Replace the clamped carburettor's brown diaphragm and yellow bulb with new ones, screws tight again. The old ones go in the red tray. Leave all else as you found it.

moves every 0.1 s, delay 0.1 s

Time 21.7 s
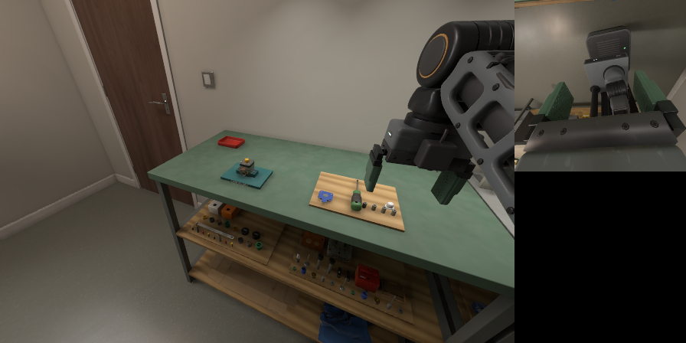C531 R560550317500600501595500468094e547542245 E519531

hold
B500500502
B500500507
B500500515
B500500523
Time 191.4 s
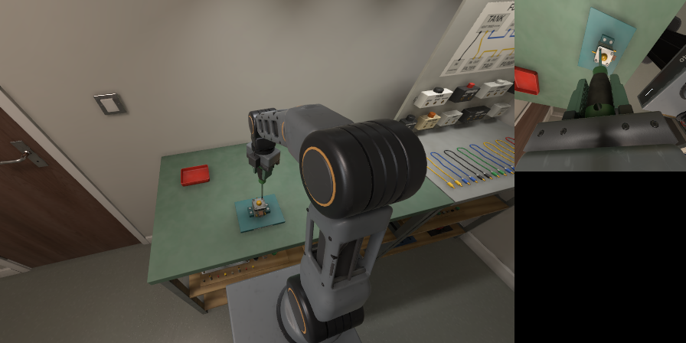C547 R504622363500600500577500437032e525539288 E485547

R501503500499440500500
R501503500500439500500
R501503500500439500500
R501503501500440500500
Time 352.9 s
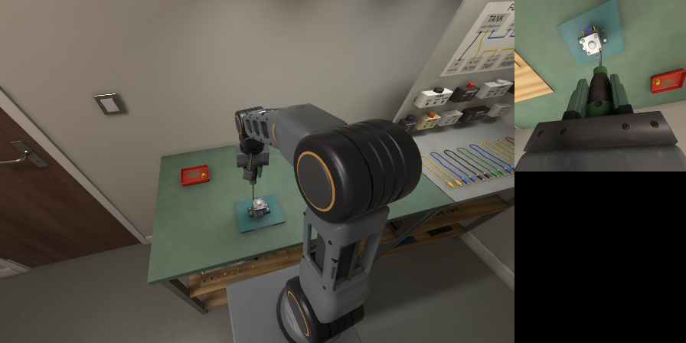C547 R495620361500600500400500491032e523539288 E485547

R500503500
R500504500
R500505500
R500506500
R500506500
R500506500
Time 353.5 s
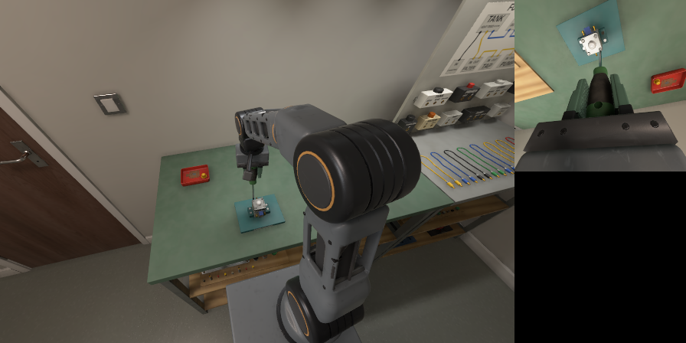C547 R495621361500600501400500492032e523539288 E485547

hold
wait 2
R500504500499500500492
hold
hold
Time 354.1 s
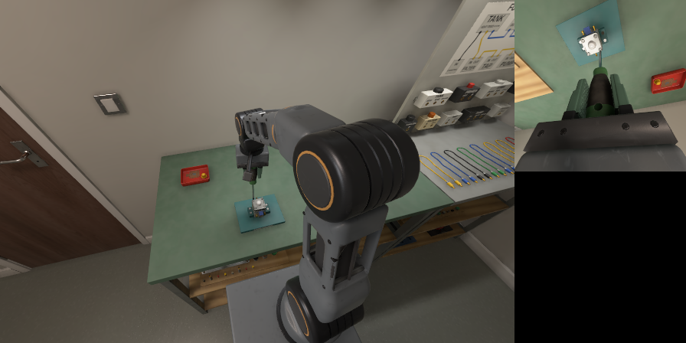C547 R495621361500600500400500492032e523539288 E485547

hold
hold
R500499499
R500495499
R500492500
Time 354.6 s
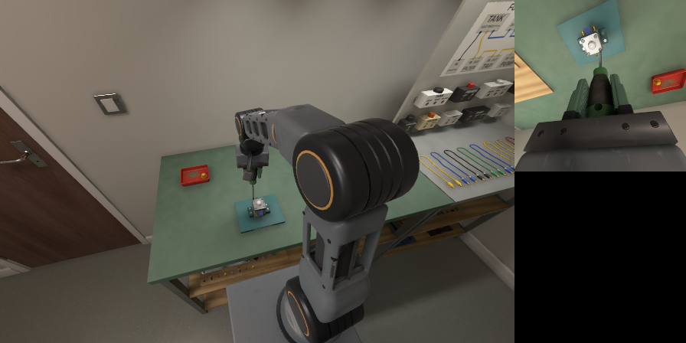C547 R495621361500600500400500492032e523539288 E485547

R500491500
hold
R500498500
hold
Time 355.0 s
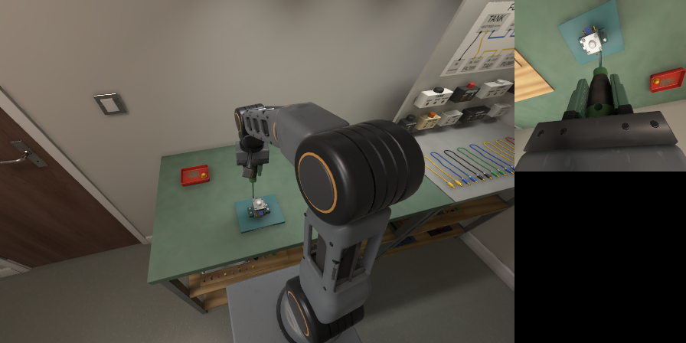C547 R495618361500600500400500492032e524539287 E485547

hold
R500504500
R500508499
R500508499
R500506499
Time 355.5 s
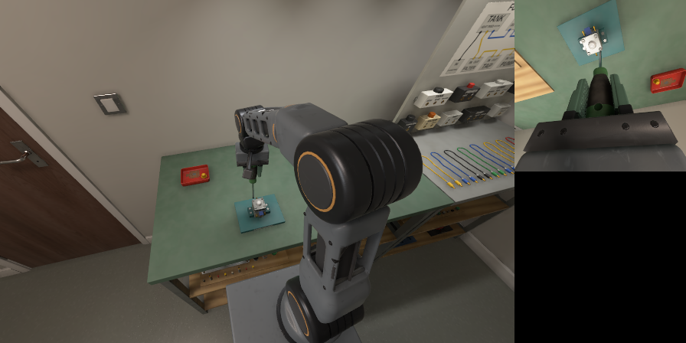C547 R495620360500600500400500492032e523539287 E485547

R500506500
R500506500
hold
R500505500
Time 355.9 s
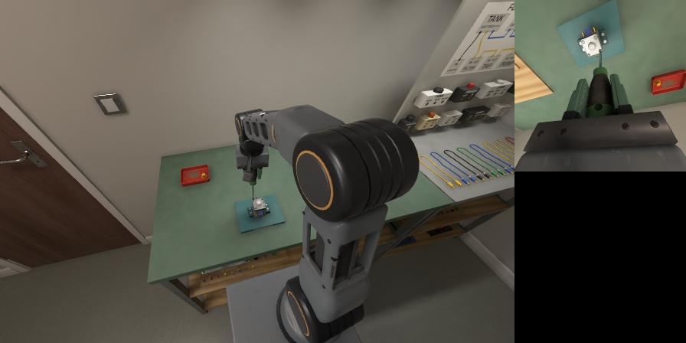C547 R495622361500600500400500492032e523539288 E485547

R500505500500500500500
hold
R500505500500504500500
R500505500500524500500
R499505501500547500500
R499505501500558500500
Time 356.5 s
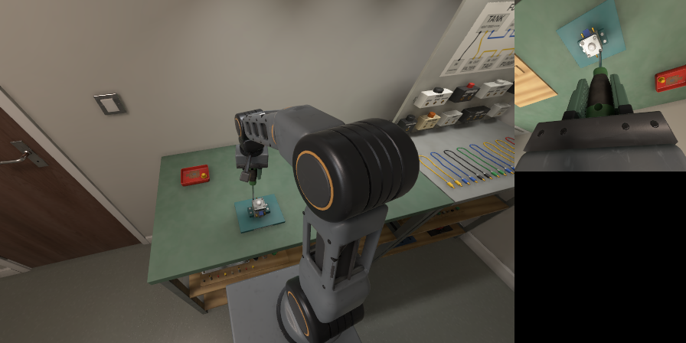C547 R495622360500600500400500506032e523539288 E485547

R499505501500560500500
R499505501500560500500
R499505501500560500500
R500505501500560500500
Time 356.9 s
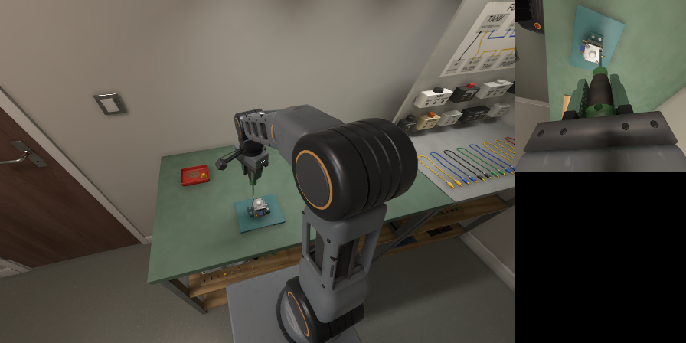C547 R495622361500600500440500580032e523539289 E485547

R500505501500560500500
R500505501500560500500
R500505502500560500500
R501505501500560500500
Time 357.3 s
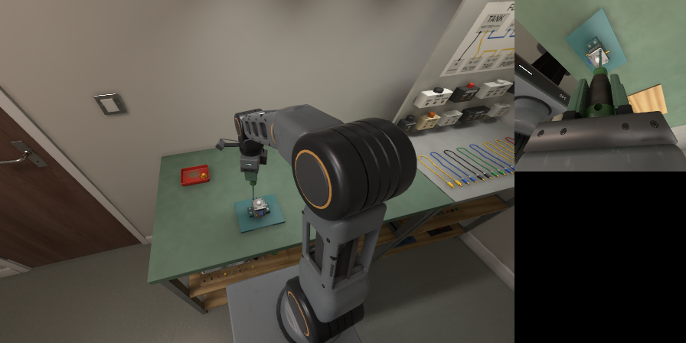C547 R495622361500600500524500597032e523539289 E485547

R501504501500560500500
R501504501500560500500
R501504501500560500500
R501504500500560500500
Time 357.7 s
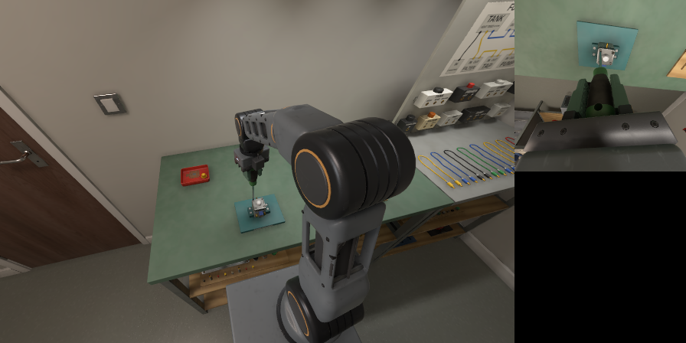C547 R495622362500600500591500542032e523539289 E485547

R501504500500560500500
R501504500500560500500
R501504500500560500500
R501504499500560500500
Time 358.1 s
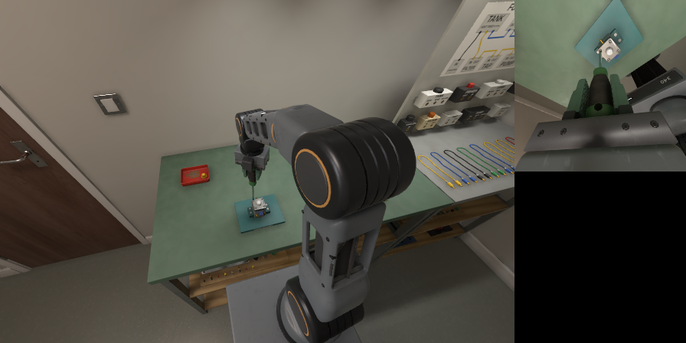C547 R496622362500600500590500456032e523539289 E485547

R501504499500561500500
R500504499500561500500
R500504499500556500500
R500504499500535500500
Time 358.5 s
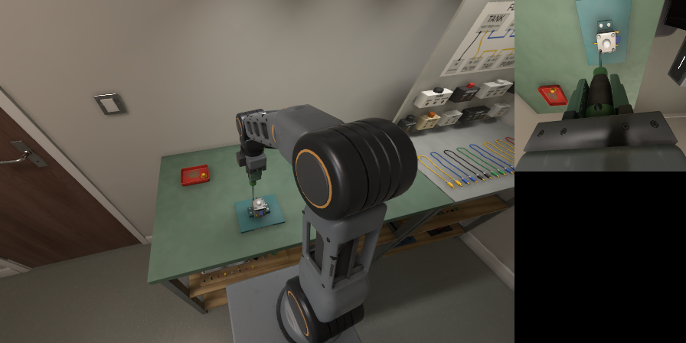C547 R496622361500600500522500402032e523539289 E485547

R500504500500513500500
hold
hold
R500501500
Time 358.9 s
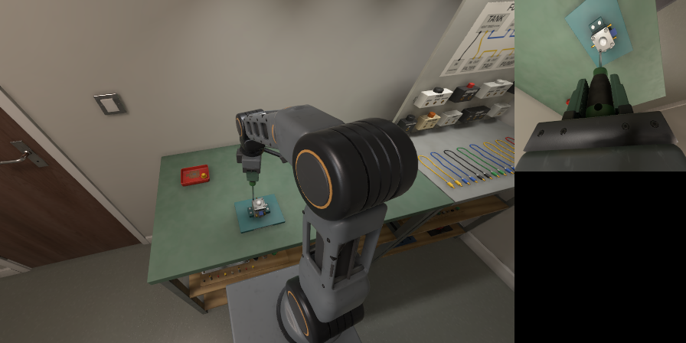C547 R496622361500600500491500400032e523539289 E485547

R500498500500496500500
R500498501500476500500
R500498501500453501500
R500499501500443501500
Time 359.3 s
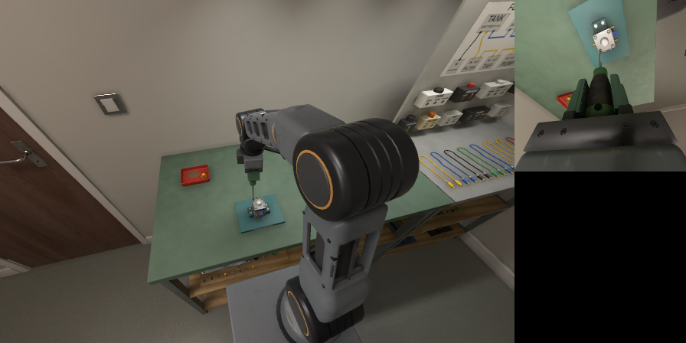C547 R496622361500600500516500401032e523539288 E485547

R500499501500441500500
R499500501500441500500
R499500501500441500500
R499500501500441500500
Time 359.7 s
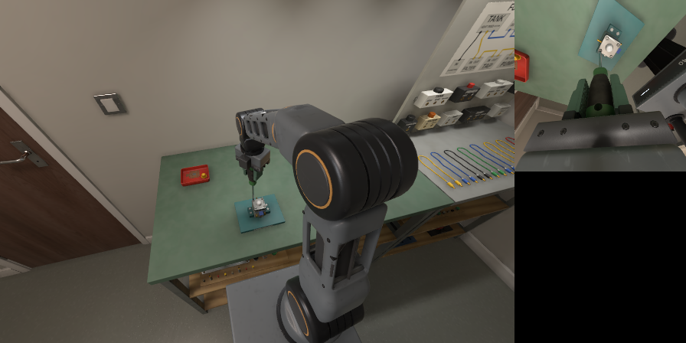C547 R496622361500600500586500449032e523539288 E485547

R499500500500440500500
R499500500499440500500
R499500500499441500500
R499500499500441500500
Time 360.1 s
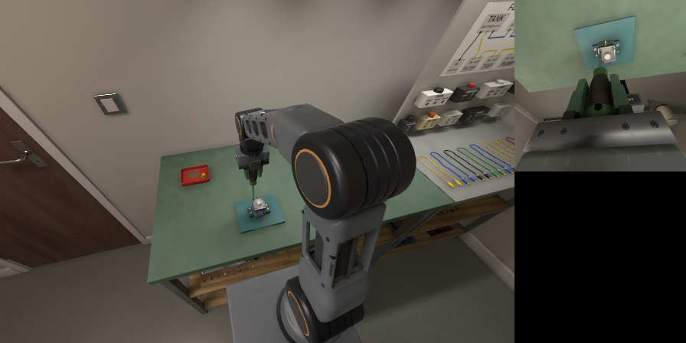C547 R495622361500600500594500535032e523539289 E485547

R499500499500441500500
R499499499500440500500
R500499499500440501500
R500500499500441501500
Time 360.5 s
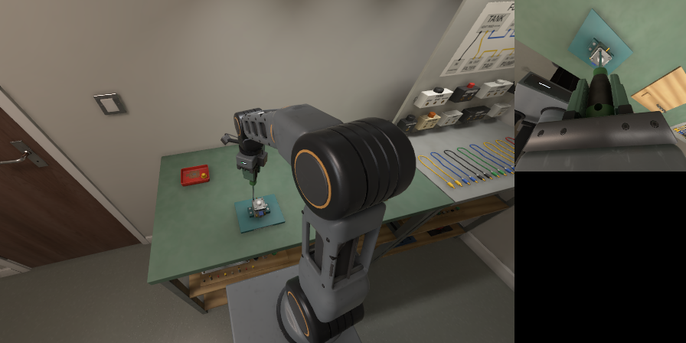C547 R495622361500600500532500595032e523539289 E485547

R500500499500441500500
R500500499500441500500
R501500499500441500500
R501500499500440500500
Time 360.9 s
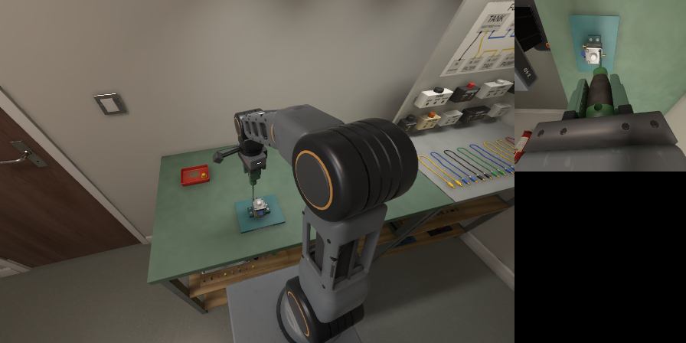C547 R495622361500600500447500585032e523539288 E485547

R501500499500440500500
R501499499500441500500
R501500500500445500500
R501502500500465500500
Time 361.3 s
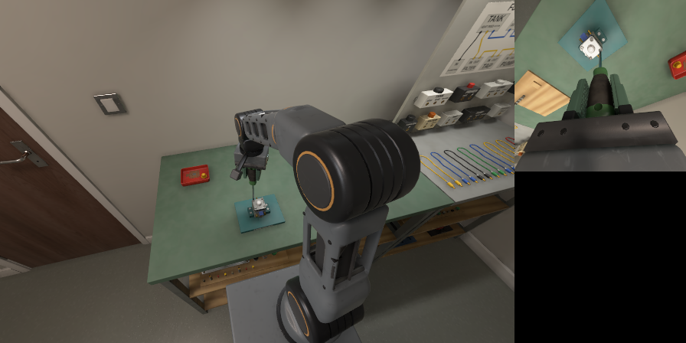C547 R495622360500600500401500513032e523539288 E485547

R501505500500487500500
hold
hold
R499504500500525500500
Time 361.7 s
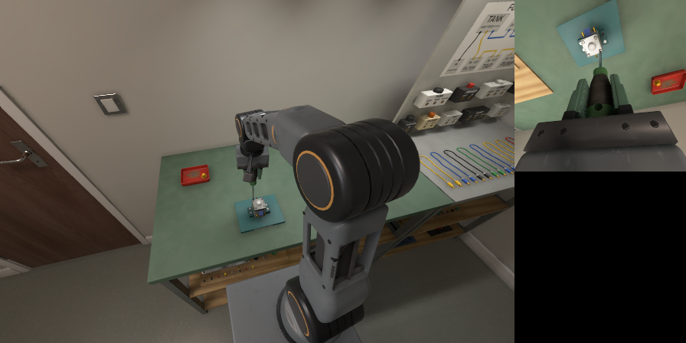C547 R495622360500600500400500492032e523539288 E485547

R499505500500550500500
R499504500500560500500
R499504501500560500500
R499504501500560499500
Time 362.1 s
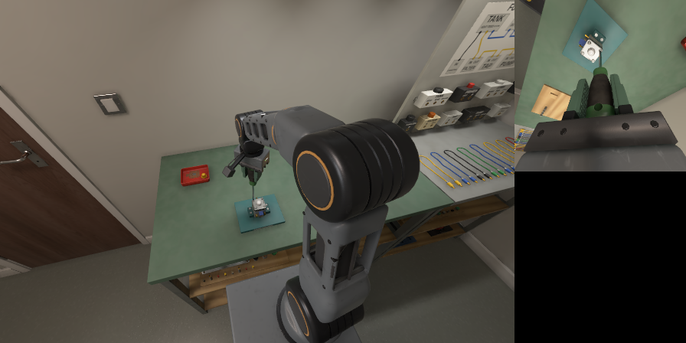C547 R495622360500600500418499557032e523539288 E485547

R499504501500560499500
R500504501500560500500
R500504501500561500500
R500504501500561500500
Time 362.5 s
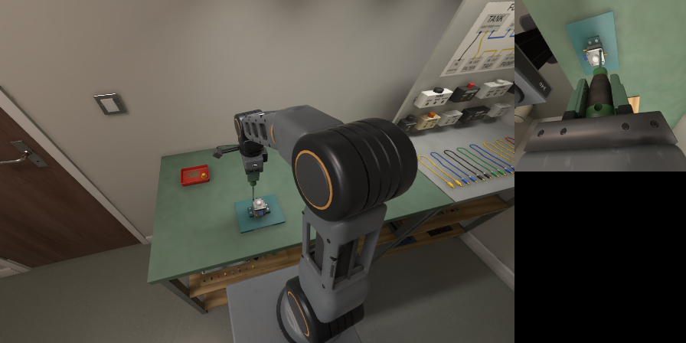C547 R495622361500600501491499600032e523539289 E485547

R500504501499560500500
R501504501499560500500
R501504501500561500500
R501504500500561500500
